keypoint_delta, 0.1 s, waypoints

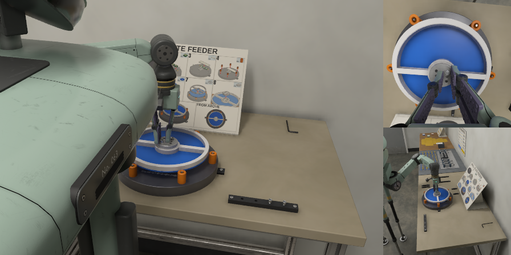R -62 487 904, 0 100 0, -100 0 10, 16. Base. Camera 589, 2 45 89, 100 -4 0

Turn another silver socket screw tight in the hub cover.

R496499500496501517502501481 B500500500
